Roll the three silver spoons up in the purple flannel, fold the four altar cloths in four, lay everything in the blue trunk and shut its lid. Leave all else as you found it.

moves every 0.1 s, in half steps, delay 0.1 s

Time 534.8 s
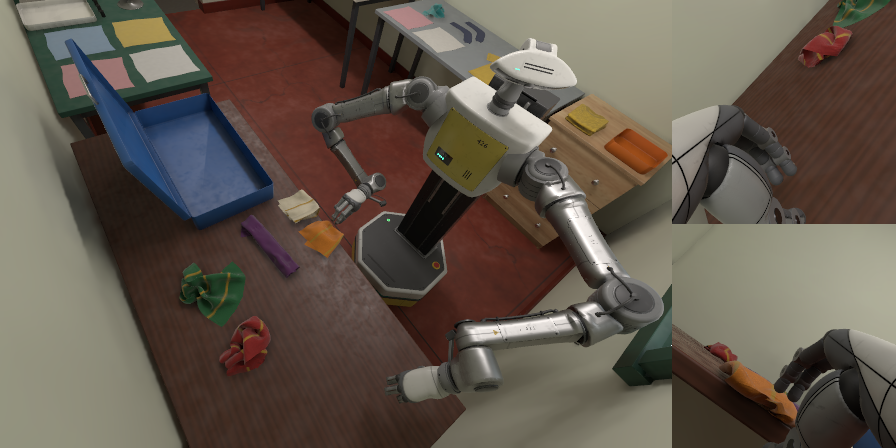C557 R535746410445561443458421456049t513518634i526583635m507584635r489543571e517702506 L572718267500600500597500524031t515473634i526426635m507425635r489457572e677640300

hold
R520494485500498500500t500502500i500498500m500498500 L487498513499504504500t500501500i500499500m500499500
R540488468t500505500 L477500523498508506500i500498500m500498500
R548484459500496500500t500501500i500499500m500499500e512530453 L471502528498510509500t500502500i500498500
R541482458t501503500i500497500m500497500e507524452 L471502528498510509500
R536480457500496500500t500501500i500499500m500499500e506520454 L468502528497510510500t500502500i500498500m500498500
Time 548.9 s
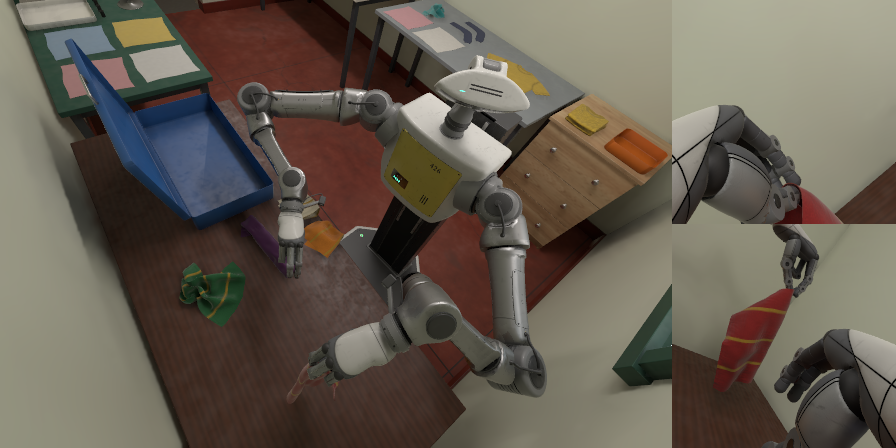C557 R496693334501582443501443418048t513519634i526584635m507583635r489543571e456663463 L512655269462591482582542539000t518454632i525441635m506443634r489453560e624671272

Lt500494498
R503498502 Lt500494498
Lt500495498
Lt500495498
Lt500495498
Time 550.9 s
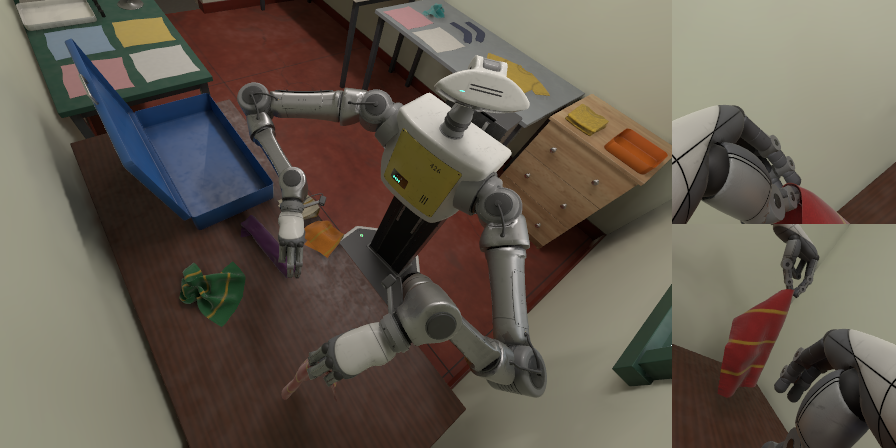C557 R496693335501582443501443418048t513519634i526584635m507583635r489543571e456663463 L513655269462591482582542539000t518454632i525441635m506443634r489453560e624671272

Lt500494498
Lt500495498
Lt500495498
Lt500495498
Lt500495498
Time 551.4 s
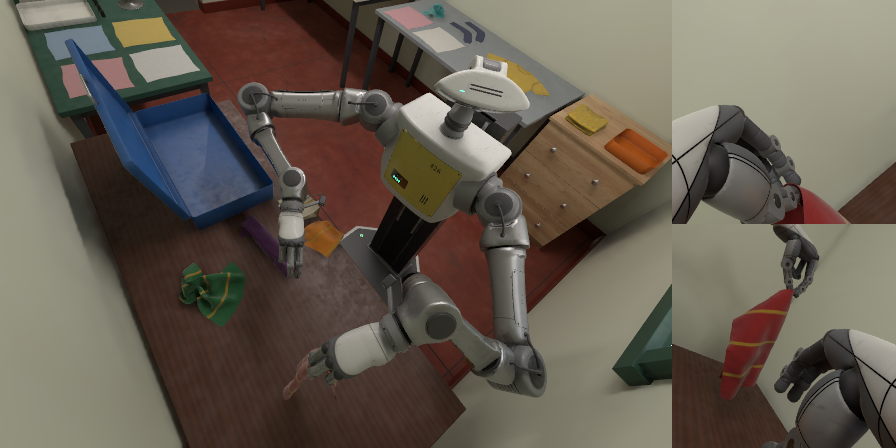C557 R496693335501582443501443418048t513519634i526584635m507583635r489543571e456663463 L513655269462591482582542539000t518454632i525441635m506443634r489453560e624671272

Lt500495498
Lt500495498
Lt500494498
Lt500494498
Lt500495498
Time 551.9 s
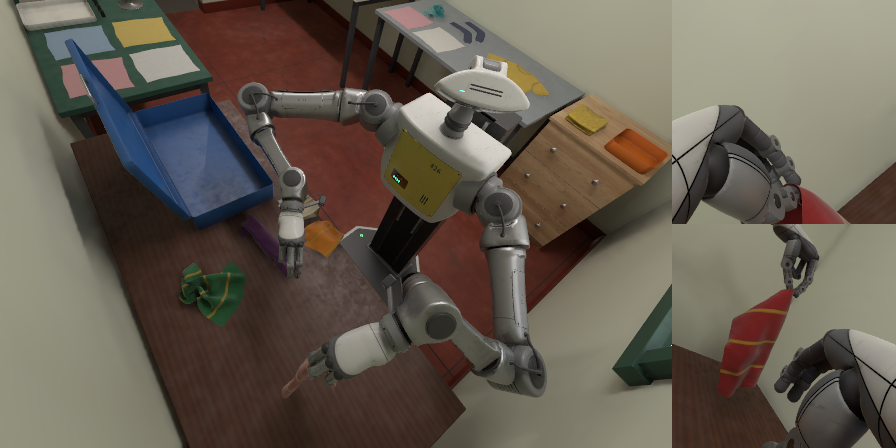C557 R496693335501582443501443418048t513519634i526584635m507583635r489543571e456663463 L513655269462591482582542539000t518454632i525441635m506443634r489453560e624671272

Lt500495498
Lt500495498
Lt500495498
Lt500495498
R511500496502500501500 L500498503500498500500t500494498
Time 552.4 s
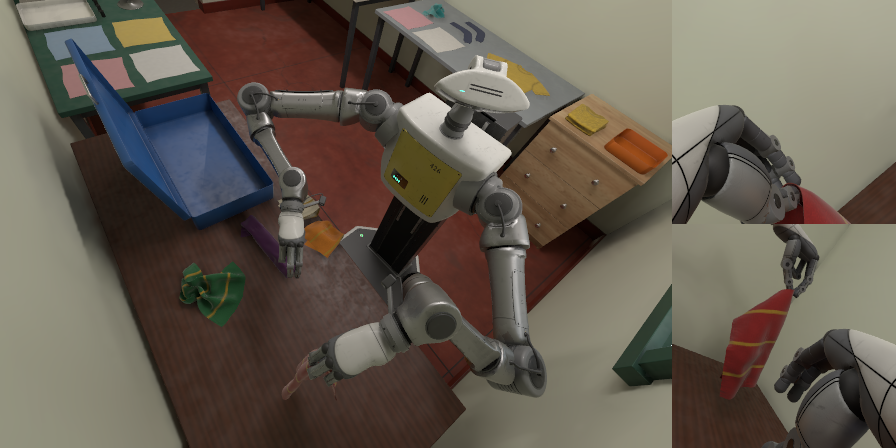C557 R496693335501582443501443418048t513519634i526584635m507583635r489543571e456663463 L513655269462591482582542539000t518454632i525441635m506443634r489453560e624671272

R528504487504502501500 L498498503500494500500t500494498
R543506481507502501500 L498498503500492500500t500495498
R546506477510502500500 L498500503500492500500t500495498
R546508477510504500500 L496500505500492500500t500495498
R544508476510504500500 L496498505500492500500t500495498
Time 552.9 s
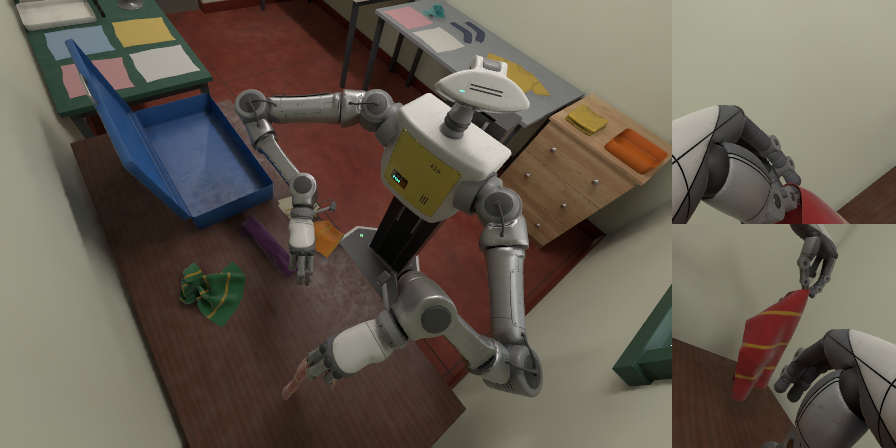C557 R505695330500585448500448415048t513519634i526584635m507583635r489543571e456663451 L512655269463591479579542545000t518454632i525441635m506443634r489453560e621671272

R543508475508504499500 L495498503500492500500t500495498
R541506474507504501500e505490432 L495496503500492500500t500494498
R541506474510504500500e506492434 L496498505500492500500t500494498
R539506473510504500500e510492432 L496498505500492500500t500495498
R536508470508506499500e512498436 L493498505500492500500t500495498
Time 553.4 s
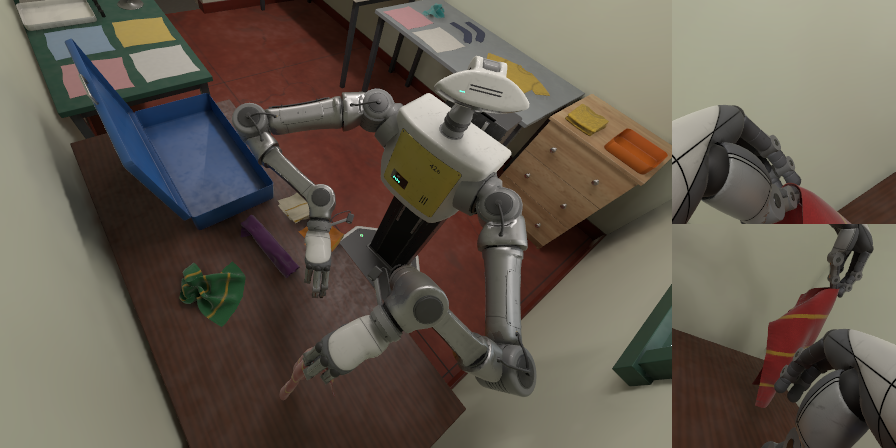C557 R516698323498590456496456410048t513519634i526584635m507583635r489543571e457662433 L510655269465591477576542550000t518454632i525441635m506443634r489453560e617671272

R534508470507506501500e515494436 L493498505500492500500t500495498
R532508469508504499500 L495498503499492502500t500495498
R533508468508504499500 L496498505500490500500t500495498
R532508466510506500500 L495498506500490500500t500495498
R532508466510506500500 L493498505500492500500t500494498
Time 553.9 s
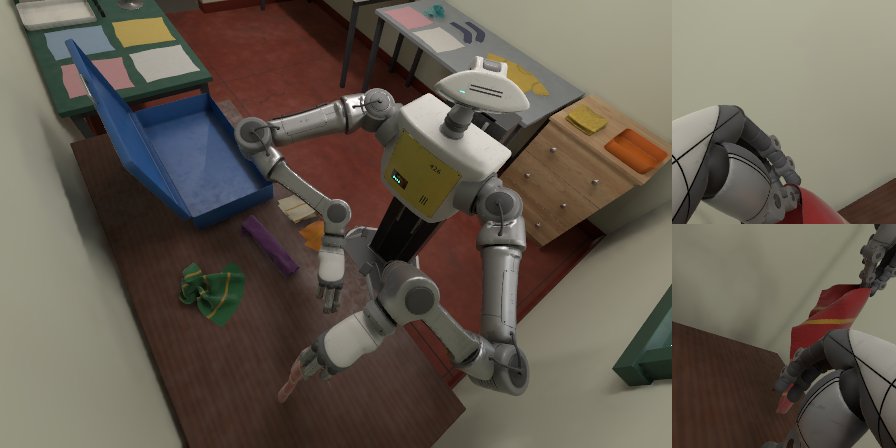C557 R524701314497593463492463407048t513519634i526584635m507583635r489543571e462661416 L509656270467591474571542556000t518454632i525441635m506443634r489453560e613671273

R530508465508506499500 L493496505500492500500t500494498
R531508464508506499500 L493496505498490499500t500495498
R530508465508506499500e530490442 L493498505498490499500t500495498
R530508465508508499500 L493498505500490500500t500495498
R530508465508508499500 L493498505500490500500t500495498
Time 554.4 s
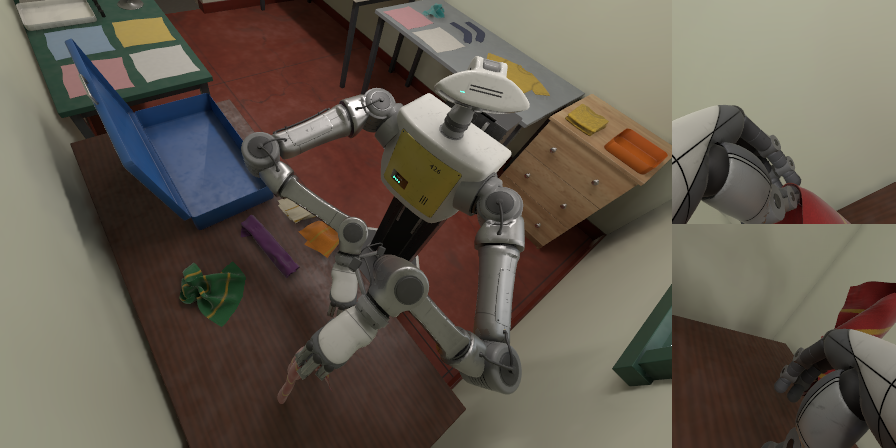C557 R532704304496596472486471405048t513519634i526584635m507583635r489543571e470659401 L507656270469591472566542562000t518454632i525441635m506443634r489453560e608670274

R530510465508508499500 L493498505499490502500t500495498
R522506472506506499500 L495498503t500495498
L498498503500496500500t500494498
R503498500 L499496504t500494499
Lt500495498
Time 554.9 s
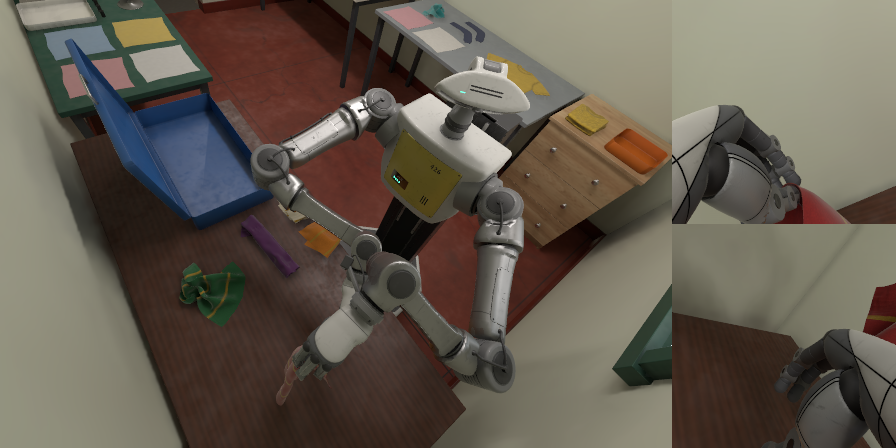C557 R536705298495597476481476405048t513519634i526584635m507583635r489543571e475659393 L506656270470591470563542566000t518454632i525441635m506442634r489453560e605670274

Lt500495498m500502499
Lt500495498
Lt500494498
Lt500494498
Lt500494498
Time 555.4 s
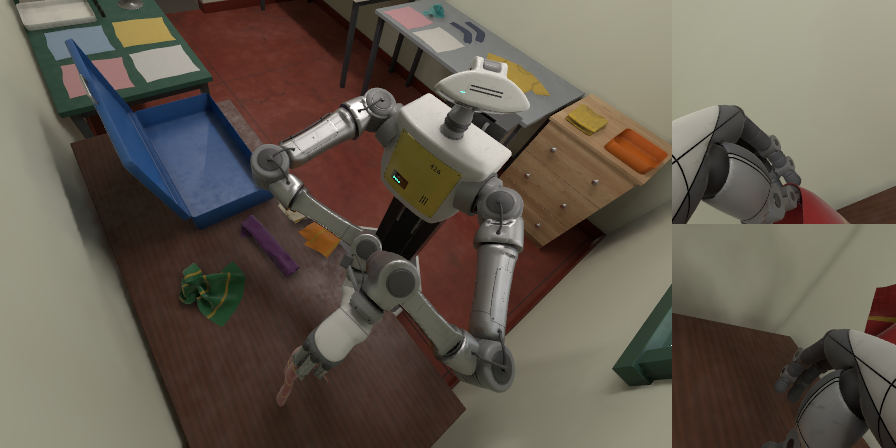C557 R536706298495597476482476405048t513519634i526584635m507583635r489543571e475659393 L506655270471591470563542566000t518453632i525440635m506442634r489453560e605670274

Lt500494498
Lt500494498
Lt500494498
Lt500495498
Lt500495498
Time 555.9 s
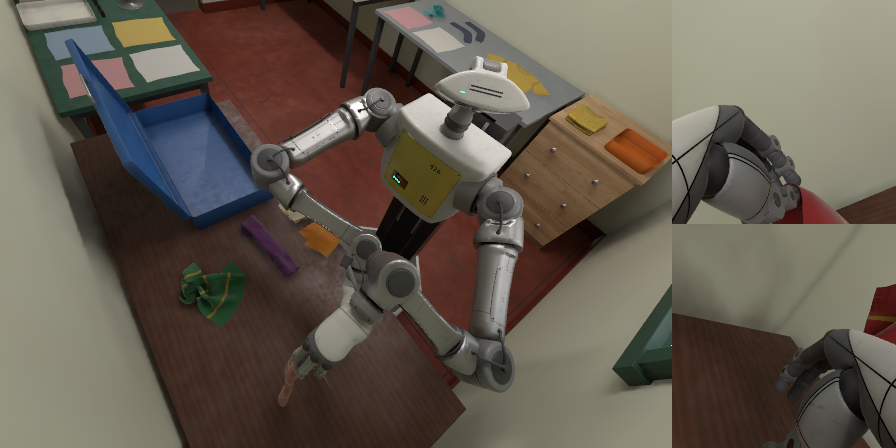C557 R536706298495597476482476405048t513519634i526584635m507583635r489543571e475659393 L506655270471591470563542566000t518453632i525440635m506442634r489453560e605670274

Lt500495498
Lt500494498
Lt500494498
Lt500494498
Lt500495498
Lt500495498
R500496503500502500500 L499498504501500498500t500495498
R499494507499510502500 L496498502508500493500t500494498
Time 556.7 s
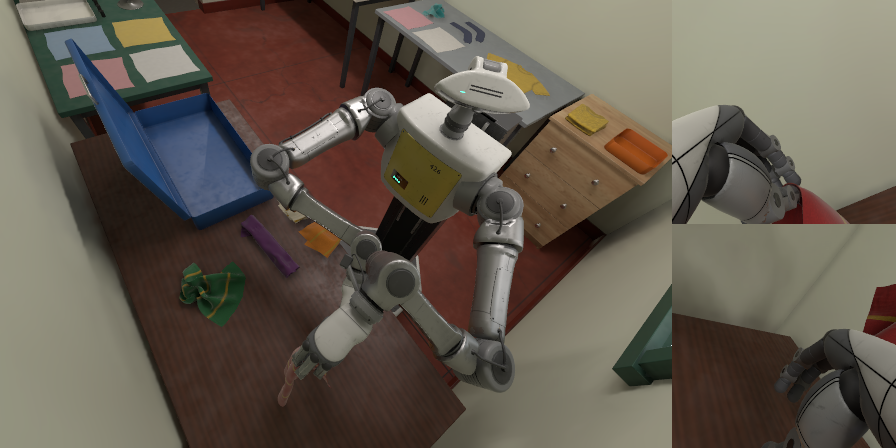C557 R536705298495597476481476405048t513519634i526584635m507583635r489543571e475659393 L506656270471591470563542566000t518453632i525440635m506442634r489453560e605670274

R498494509499518502500 L493498499513498487500t500494498
R498494509497520500500e511500486 L491498498517498485500t500494498e479474501
R498494509497520500500 L492500501516498487500t500495498
R501494508499520502500 L492498501516496487500t500495498
R501494508499520502500 L492500501514496486500t500495498
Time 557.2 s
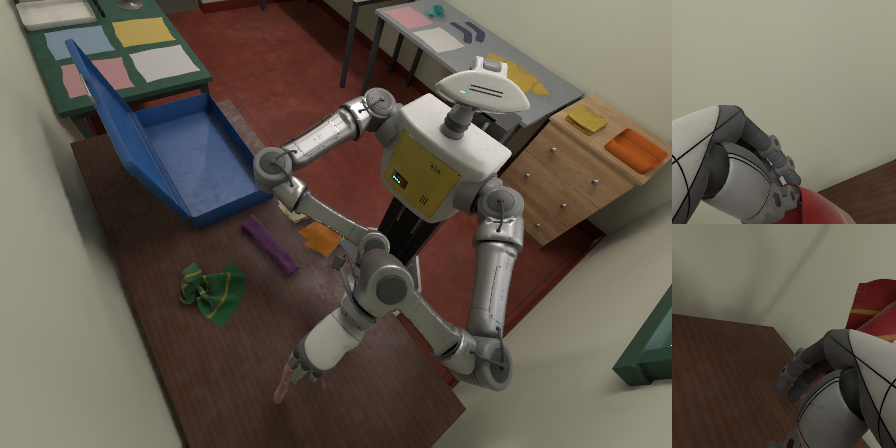C557 R536704300491597476465474410048t513519634i526584635m507583635r489543571e478660390 L504656270483597483565525572000t518453632i525440635m506442634r489453560e599664275

R498492509498520503500 L490498500514498486500t500494498
R498494509498520503500 L490500500516498487500t500494498
R499494507499520502500 L492498501516498487500t500494498e483468502
R499494507497520500500 L493500499514496486500t500495498e491454498
R500492510496518502500 L493498499514496486500t500495498e494448498
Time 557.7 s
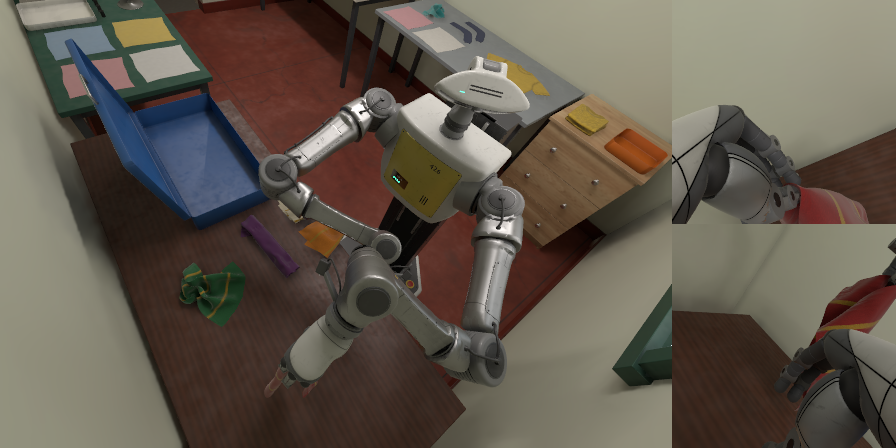C557 R535703301485596476450472418048t513519634i526584635m507583635r489543571e482661386 L502657269496600496565506575000t518453632i525440635m506442634r489453560e594656276

R500494510498518503500 L492500501516498487500t500495498e493450499
R498494509499520502500 L491500498516498487500t500494498e492452501
R499494507499520502500 L491500498516498487500t500494498e490456503
R499494507499520502500 L493500499516498487500t500495498e484456508
R499494507499518502500 L494498501513498490500t500495498e491462505
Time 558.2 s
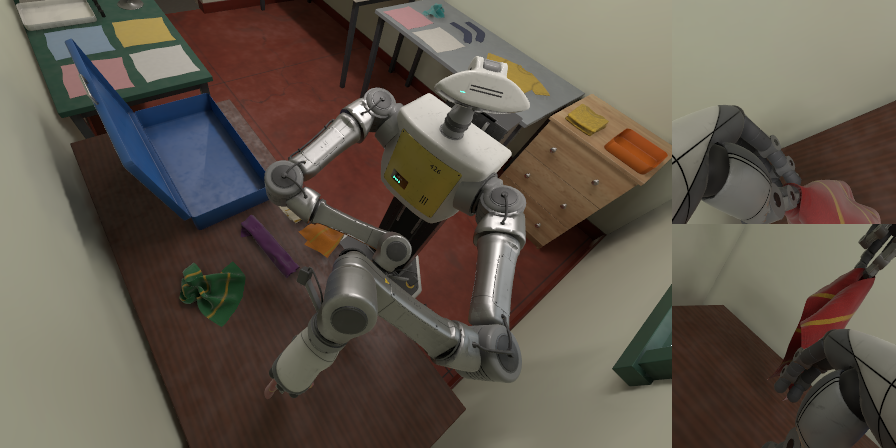C557 R534702303480595477437470429048t513519634i526584635m507583635r489543571e487663382 L500658269509599511563486576000t518453632i525440635m506442634r489453560e592644276

R499496507499510502500 L496498502507498495500t500495498
Lt500494498
R500498503 Lt500494498
Lt500495498
Lt500495498
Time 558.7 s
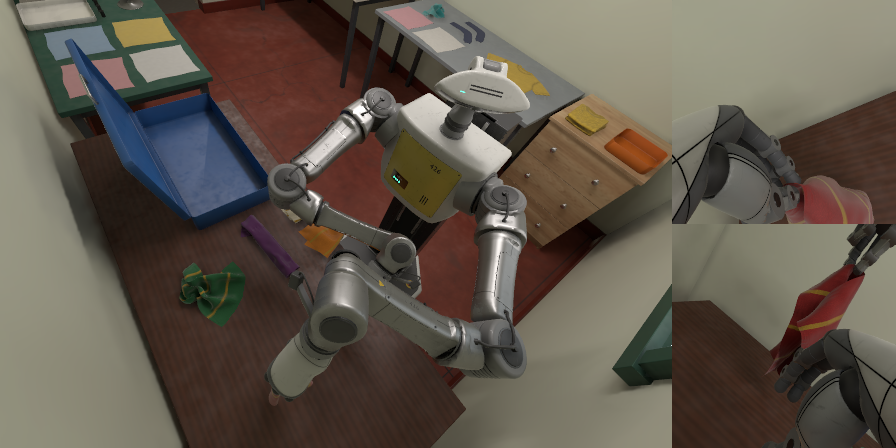C557 R534702303478595478434469432048t513519634i526584635m507583635r489543571e488663381 L500658269511598514562482576000t518453632i525440635m506442634r489453560e592641277

Lt500495498
Lt500494498
Lt500494498
Lt500495498
Lt500495498
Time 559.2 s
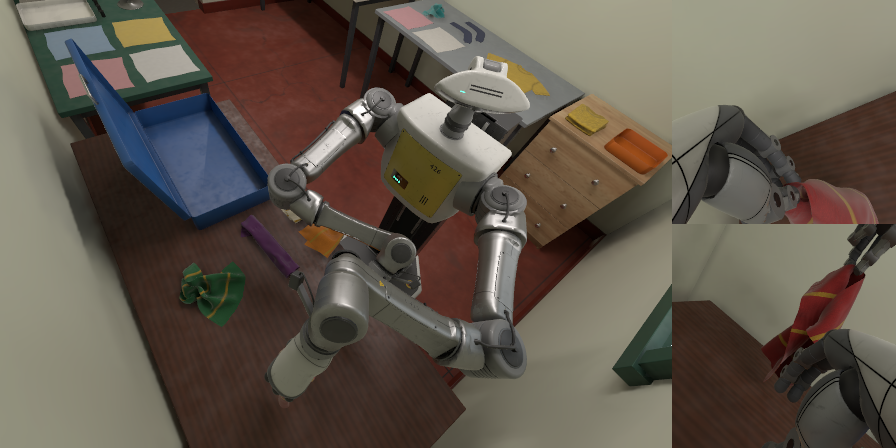C557 R534702303478595478434469431048t513519634i526584635m507583635r489543571e488663381 L500658269511598514562482576000t518453632i525440635m506442634r489453560e592641277

Lt500495498
Lt500494498
Lt500494498
Lt500494498
Lt500495498
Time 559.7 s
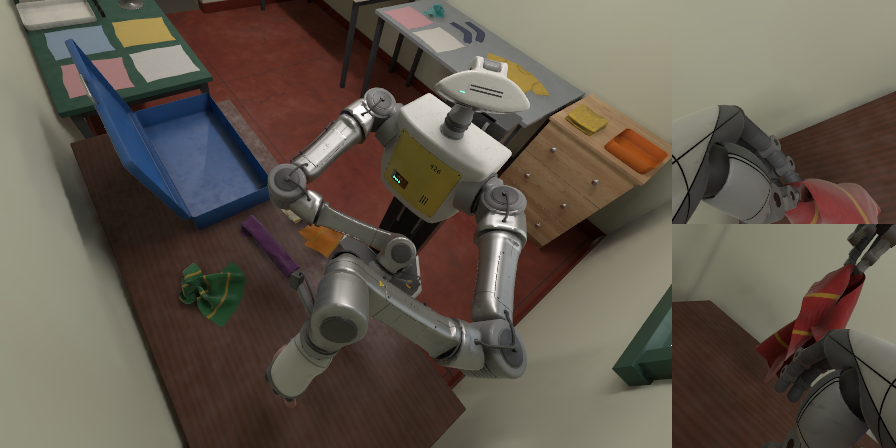C557 R534702303478595478434469431048t513519634i526584635m507583635r489543571e488663381 L500658269511598514562482576000t518453632i525440635m506442634r489453560e592641277

Lt500495498
Lt500495498
Lt500494498
Lt500494498
Lt500495498
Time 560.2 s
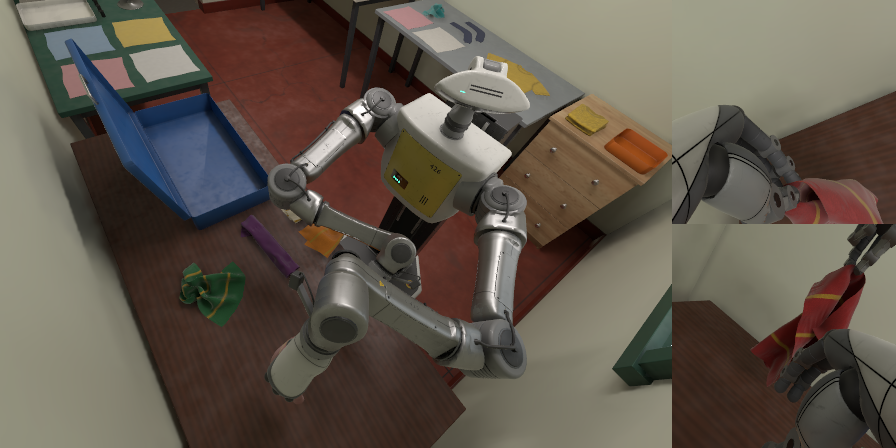C557 R534702303478595478434469431048t513519634i526584635m507583635r489543571e488663381 L500658269511598514562482576000t518453632i525440635m506442634r489453560e592641277

Lt500495498
Lt500495498
Lt500494498
Lt500494498
R494498508500498500500 L502498504498506503500t500495498
R482500516501496498500 L502498507494516508500t500495498
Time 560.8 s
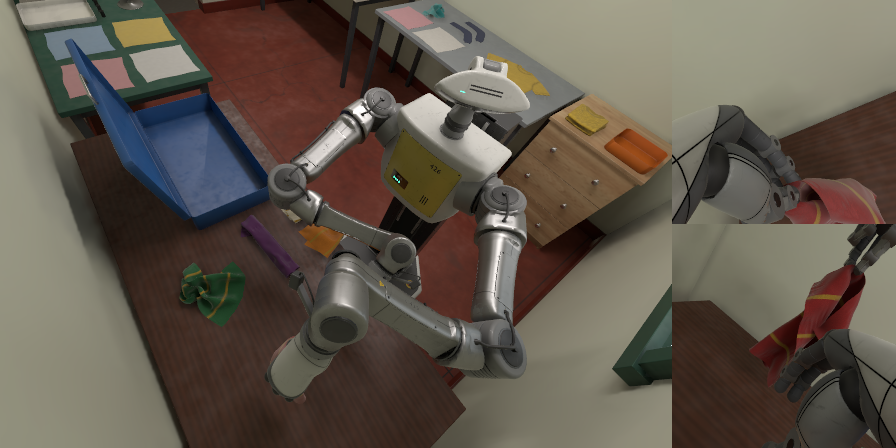C557 R534702304478595478434469431048t513519634i526584635m507583635r489543571e487663381 L500658269511599513564483575000t518453632i525440635m506442634r489453560e592641276

R473502522501494498500e465494531 L504498508491524511500t500495498
R470502525501494498500 L504498508491526511500t500494498
R470502525500494500500 L502498507493526512500t500494498
R471502523501496498500 L502500507493526512500t500494498
R473504522501496498500 L504500508493526512500t500495498
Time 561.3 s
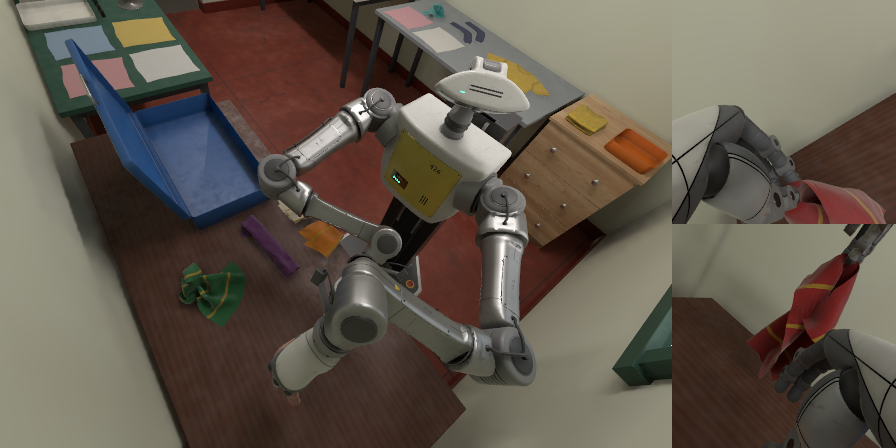C557 R526702309481596478438470428048t513519634i526584635m507583635r489543571e479663389 L500658270502600504580496560000t518453632i525440635m506442634r489453560e600645273

R474502523501494498500 L505498507493526512500t500495498
R471502523501494498500 L505498507494526513500t500495498
R471502523501494498500e470492538 L503500505496526512500t500494498
R473504522501496498500 L503500505494526511500t500494498
R473502522500496500500 L502500507495526509500t500494498
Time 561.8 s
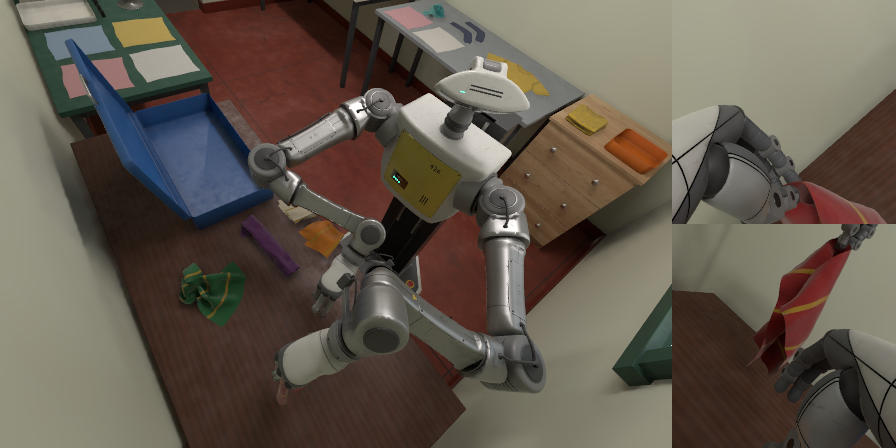C557 R519704314483596478441472424048t513519634i526584635m507583635r489543571e472662398 L501659270492600499592508539000t518453632i525440635m506442634r489453560e607650271

R474502520501494498500 L504498508495526509500t500495498
R473502522 L505500507497526510500t500495498
R475502521501496498500 L505500507497526510500t500495498
R474502520500496500500 L503500505495526509500t500494498
R474502520500494500500 L503498505497526508500t500494498
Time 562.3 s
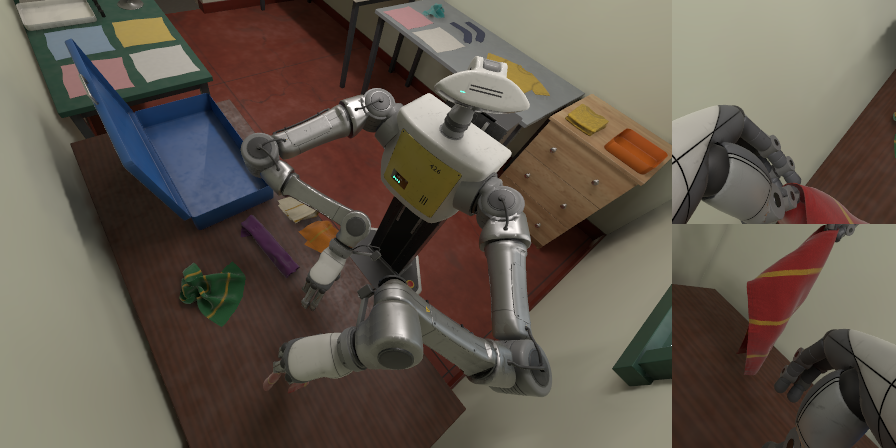C557 R512705319485596478444473422048t513519634i526584635m507583635r489543571e466662408 L501659271483599498597517516000t518453632i525441635m506442634r489453560e613654270

R474502520501494498500e482492536 L503500505497526508500t500495498
R474502520e483492535 L503500505497526508500t500495498
R474502520501496498500e484494536 L505500507498526506500t500495498
R475502519e484496536 L505500507499526507500t500494498
R474502520503496500500 L503500505499526507500t500494498
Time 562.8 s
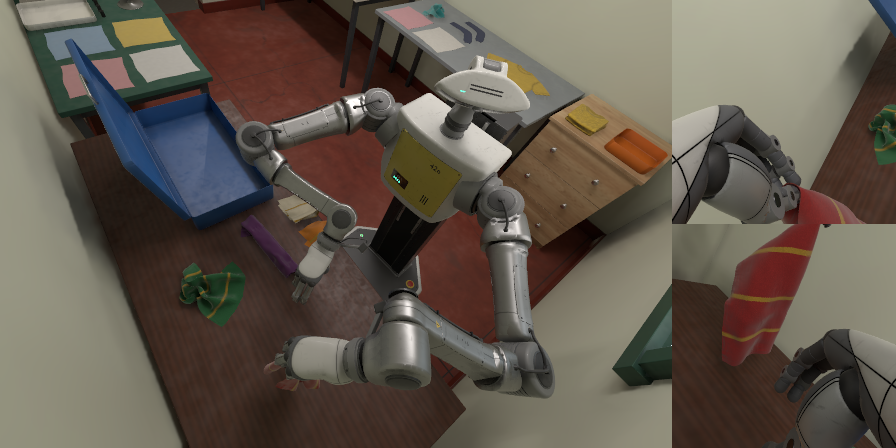C557 R506706323486597478447474419048t513519634i526584635m507583635r489543571e462660417 L502659272477597500597523492000t518453632i525441635m506442634r489453560e616656270

R475504519503496500500 L503500505499526507500t500495498
R475504519500496500500 L503500505501526506500t500495498
R475502519500496500500 L503500505501526506500t500495498
R475502519501496498500 L505500507502526507500t500494498
R475502519501496498500 L506500505502526507500t500494498
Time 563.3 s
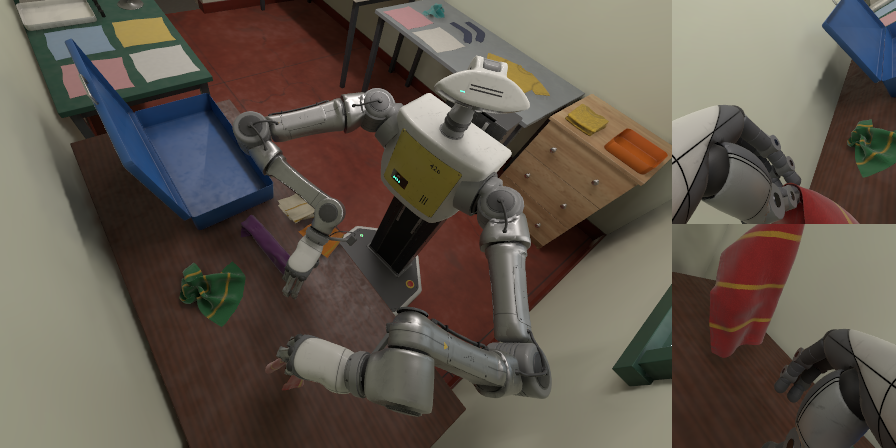C557 R499707328488597479450476417048t513519634i526584635m507583635r489543571e459660426 L502660273471596507591529469000t518453632i525441635m506442634r489453560e616659270

R475502519 L505500504503528505500t500495498
R476502517500496500500 L503500505503528505500t500495498
R475502516500496500500e492488529 L503500505503528505500t500495498
R475502516501496498500e493486528 L506502505503528505500t500494498
R478502515501496498500 L506500505505528507500t500494498
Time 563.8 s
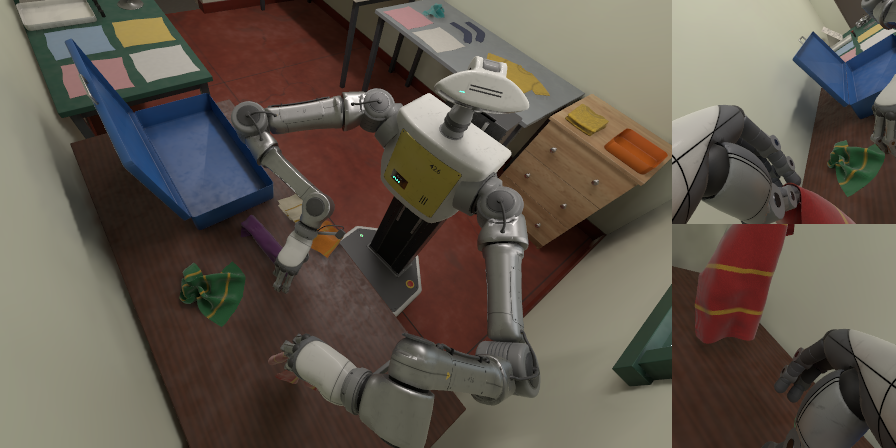C557 R492708331489597480453477415048t513519634i526584635m507583635r489543571e456658435 L503660274469594518578535449000t518453632i525441635m506442634r489453560e612661271

R476502517 L503500505506528505500t500495498
R476504517500498500500 L505500504505528504500t500495498
R476504517501496498500 L503500505505528504500t500495498
R478504515 L506500505505528504500t500494498
R478502515500498500500 L505502507506528502500t500494498
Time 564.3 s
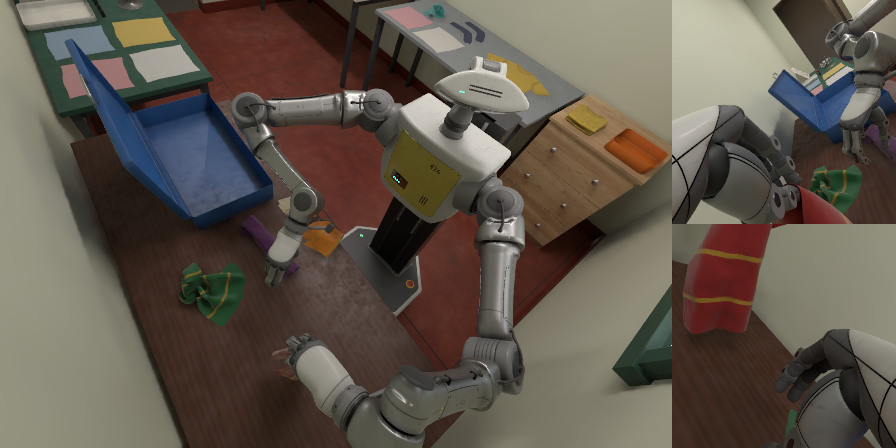C557 R486709335491598480455478413048t513519634i526584635m507583635r489543571e455657443 L504661275471591530561542433000t518453632i525441635m506442634r489453560e604661273

R478502515502498501500 L505502504506528502500t500494498
R478502515503496500500 L503502505506528502500t500495498
R477502513 L505500507505530504500t500495498
R484502510 L505500507503522502500t500495498
R495500506 Lt500495498
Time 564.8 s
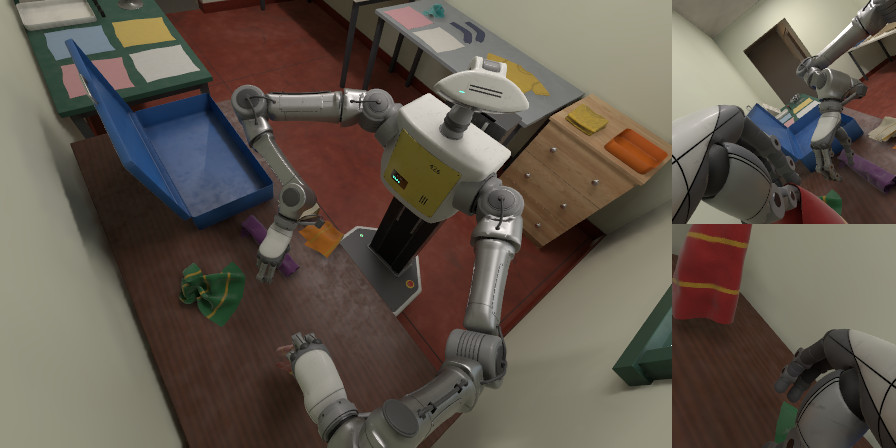C557 R480710338491598481457479412048t513519634i526584635m507583635r489543571e455655449 L505662276477588541542547422000t518453632i525441635m506442634r489453560e594659276

Lt500495498
Lt500494498
Lt500494498
L502498501t500494498
Lt500495498
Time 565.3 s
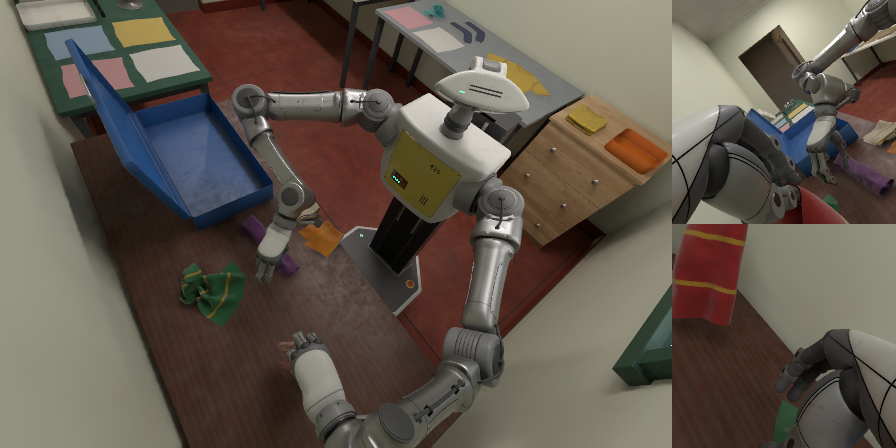C557 R480710338491598481457479412048t513519634i526584635m507583635r489543571e455656449 L506662276477588541542547422000t518453632i525441635m506442634r489453560e594658276

Lt500495498
Lt500495498
Lt500495498
Lt500494498
Lt500494498
